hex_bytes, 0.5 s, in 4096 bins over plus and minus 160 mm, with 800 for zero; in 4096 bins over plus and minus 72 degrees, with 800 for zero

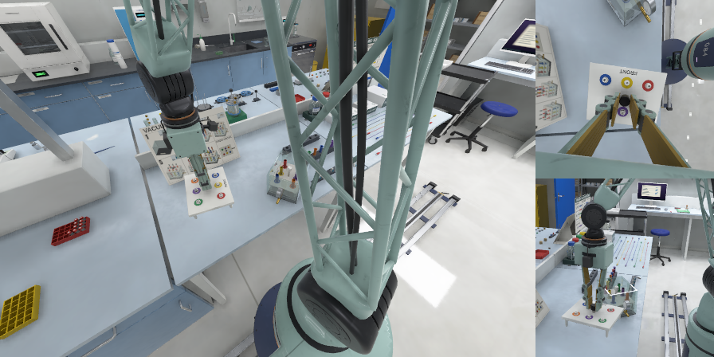R -227 484 426, -1 100 -1, 37 0 -93, 25. Base. Head -33 48. Camera 727, 0 74 67, 100 0 0

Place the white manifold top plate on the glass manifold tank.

B247707F17FA7FCC46FF4800800800800800
